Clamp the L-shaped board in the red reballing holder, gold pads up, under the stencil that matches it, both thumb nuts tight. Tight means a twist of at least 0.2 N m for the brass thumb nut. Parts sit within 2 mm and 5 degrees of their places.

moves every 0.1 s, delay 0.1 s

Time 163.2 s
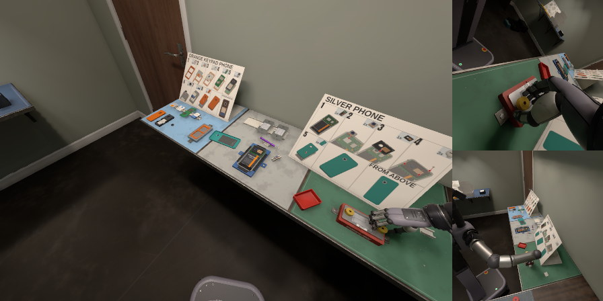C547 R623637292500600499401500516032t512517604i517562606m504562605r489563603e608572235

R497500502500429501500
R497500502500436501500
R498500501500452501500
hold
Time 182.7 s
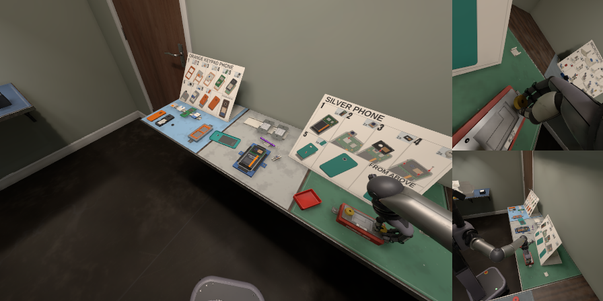C547 R622638292500600499584500445009t506529602i518554605m503547604r489548602e609571235

hold
R502495505t512517494i498488496m500498499
R502492506t502503500i499498500m500499500
R502488505t500499500i500501500m500501500r500501500
R501485505501499500500t501498500i500503500m500502500r500503500
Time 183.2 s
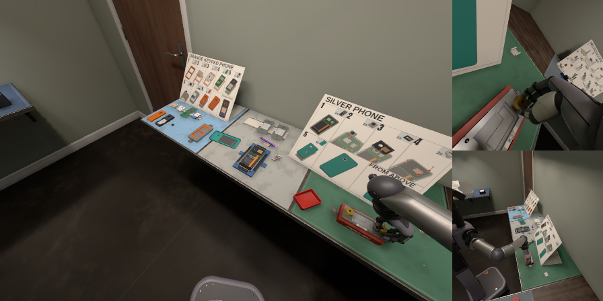C547 R622637292500600499583500445012t505527603i518555605m503548605r489548602e609571234

R500486504501492499500t502497500i500503500m500503499r500505500
R499492501500484500500t503494500i500506500m500506499r500508500
R498497499500478500500t504492501i500506500m500510500r500512500
R499499498500475500500t504493501i500503500
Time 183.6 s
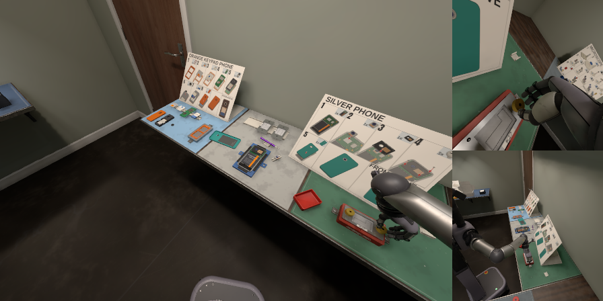C547 R623634292500600500588500452021t507523603i518560605m503554604r489554602e609574229

R499499499500474500500t504496501
R499499500500473499500t503498501
R499499500500473500500i499500500
R499500500500473500500
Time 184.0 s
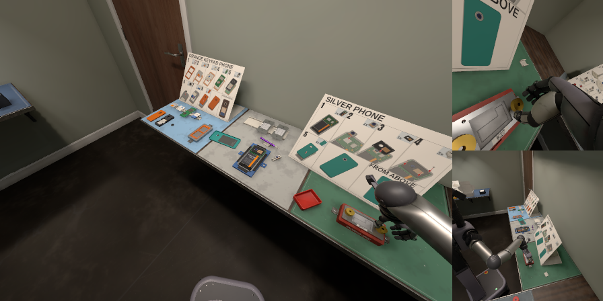C547 R623634292500600500597500478031t511517604i518562605m503561605r489562602e608582222

R499501500500474500500e491532475
R499504500500474499500
R499506500500474499500
R500508500500475499500
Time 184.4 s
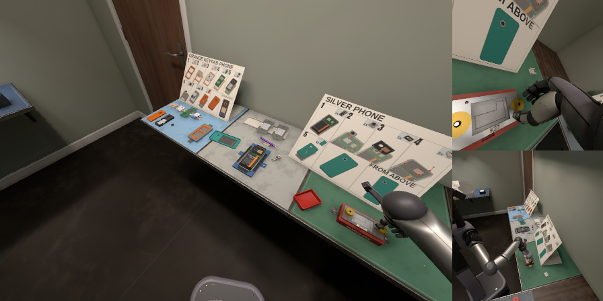C547 R623635293500600500600500505032t512517605i517562605m503561605r489562602e605591214

R500508499500481499500
R500507500
R499505500500495500500
hold
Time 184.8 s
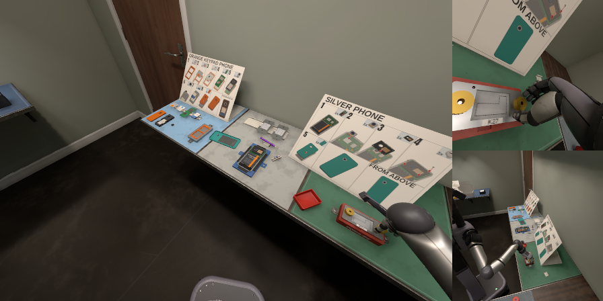C547 R623637292501600500597499524032t512517605i517562605m503561605r489562602e603595210

hold
hold
hold
Rt501506500i500495500m500496500r500495500
hold
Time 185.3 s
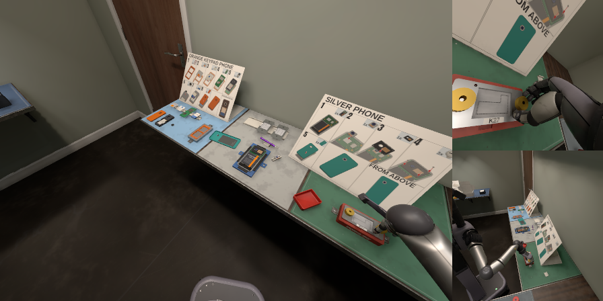C547 R623638292500600500597500525030t512518605i517561605m503561605r489561602e603595210

Ri500495500m500496500r500495500
Rt500505500i500495500m500496500r500495500
Rt500502500i500495500m500496500r500495500
Rt500499500i500499500m500496501r500495500
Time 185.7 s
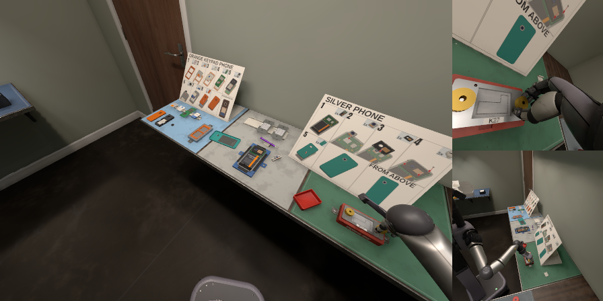C547 R623638292500600500597500525020t513523605i517556606m503555605r489554602e603595210

Rm500496500r500495500
Rm500495500r500495500
Rm500494500r500495500
Rt501512497i500493498m501497499r500498500
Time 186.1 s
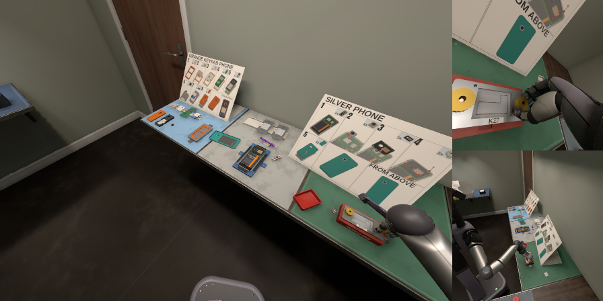C547 R623638292500600500597500525020t513521605i517556606m503552606r489549602e603595210

Rt502519494i500489497m501496497
Rt502522493i500488496m501495496
R499499501500504500500t502521493i499487496m500493497
R499499501500511500500i499487496
R499499501500519500500
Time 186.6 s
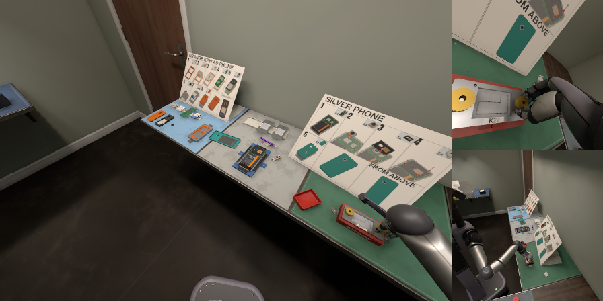C547 R623638292500600500598500522016t512524604i517555605m503552605r489548602e604594211

R499499501500524500500
R499499501500526500500
R499499501500527500500t507523491i499486495m501491496
R499499501500527500500t509526489i499485494m501490495
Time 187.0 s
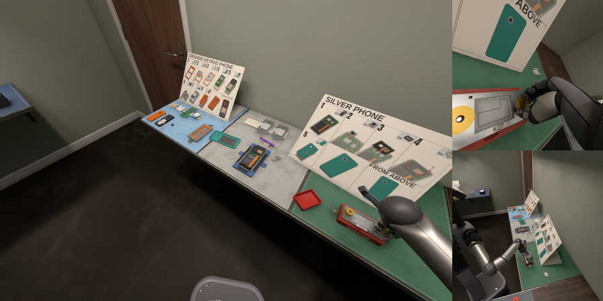C547 R622638293500600500600500497016t508525604i518554605m503553606r489548602e607588218

R500499501500527500500t511529488i499483494m501488495
R500499500500527500500t512528488
R500499501500527499500t514528488
R500499501500527500500t516528488
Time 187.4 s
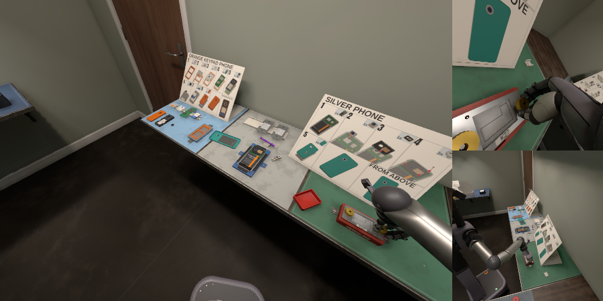C547 R623638293500600500595500470014t504526603i519553605m503553606r489548602e609577226

R500499501500527500500
R500499501500524500500t519528488
Rt521529487
R499499499
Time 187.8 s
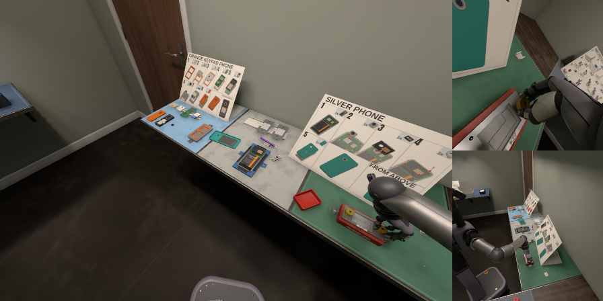C547 R623638293500600500585500448015t508525604i519551605m503555606r489548602e608569234

hold
Rt515529486m501486493
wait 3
R499495498t509515495i498493497m500492497
R499490498t499500500i500499500m500499500
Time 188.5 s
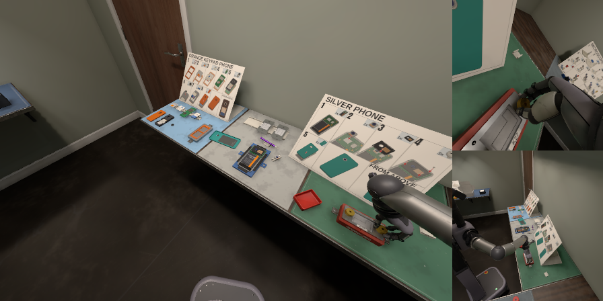C547 R623638293500600500584500446015t510525604i519551605m503555606r489548602e608568235

R499482498t500499500i500502500m500501500r500502500
R498472498t500498500i500503500m500503500r500503500
R496459498t501498500i500503500m500504500r500505500
R495450498t501492500i500508500m500508500r500511500
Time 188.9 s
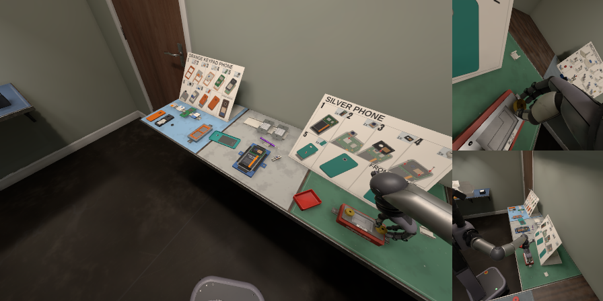C547 R623633293500600500584500445019t509523604i519554605m503557606r489550602e608569233

R492447496t502490500i499511500m501509499r500515500
R489447494t503492500
R488455493m501503499e499492492
R490465494i499502500e498485495
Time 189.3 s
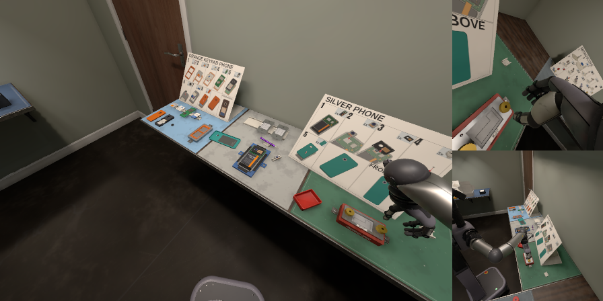C547 R621617292500600500584500445038t511514604i518564605m503566605r489564602e608569230

R493478496e498485497
R496488497e498488499
Re499494499
hold
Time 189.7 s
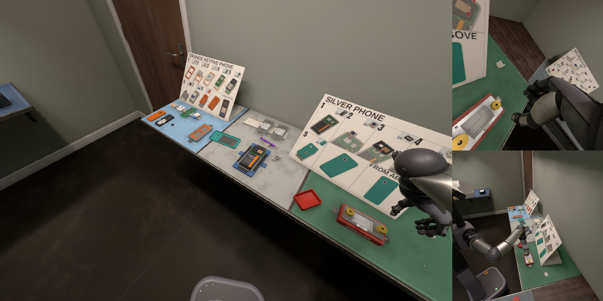C547 R619610291500600500584500445040t512513604i518565605m504566605r489566602e608565229

hold
hold
R499499500
hold
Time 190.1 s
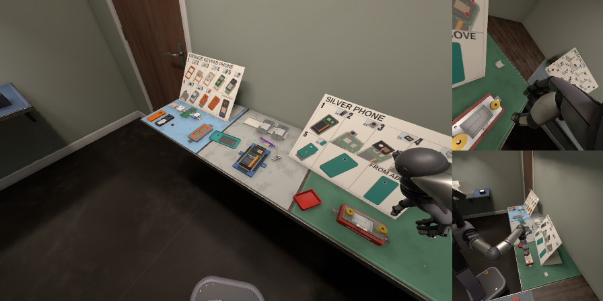C547 R619610290500600500584500445040t512513604i518565605m504566605r489566602e608565229

hold
hold
hold
hold
